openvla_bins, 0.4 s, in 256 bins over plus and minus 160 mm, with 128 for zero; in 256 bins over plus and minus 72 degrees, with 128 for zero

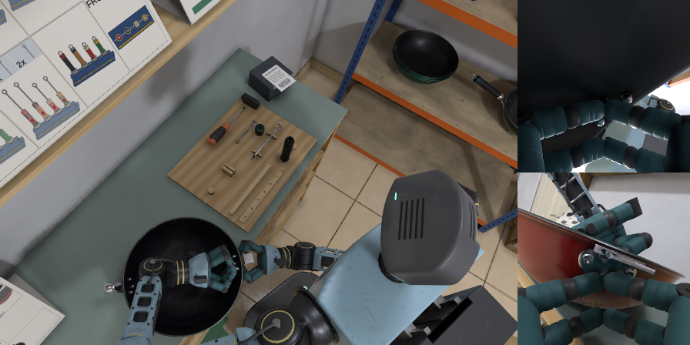R -70 251 1037, -94 1 -35, -4 -100 9, 0, tips 19 -7 110, 19 8 109, -19 6 111, -19 -7 112. L -56 254 1002, 95 -1 30, 8 -95 -31, 0, tips 19 7 110, 19 -7 109, -19 -5 108, -19 5 108. Base. Camera 1090, 9 -46 -88

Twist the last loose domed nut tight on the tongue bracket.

128 128 128 128 128 128 1 128 128 128 128 128 128 128 128 128 128 128 128 125 138 135 195 129 168 0 128 128 128 128 128 128 128 128 128 128 128 128 128 128 128
